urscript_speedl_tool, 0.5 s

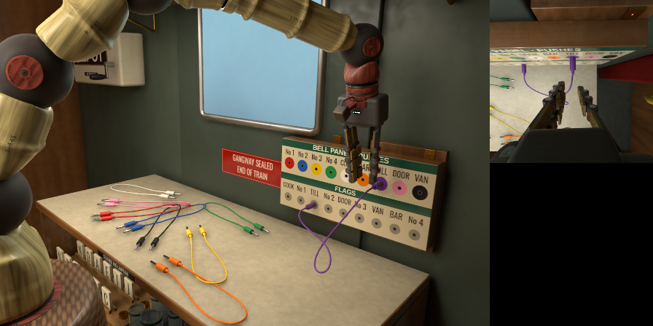R 268 233 814, 15 98 16, 73 0 -68, 28. Base. Camera 486, 0 25 97, 100 -1 0

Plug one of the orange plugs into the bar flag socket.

speedl(in_tool([-0.172, -0.153, -0.032, 0.14, 0.00, -0.67]), a=5)
rq_move(201)
set_base([0.000, 0.000, 0.000])
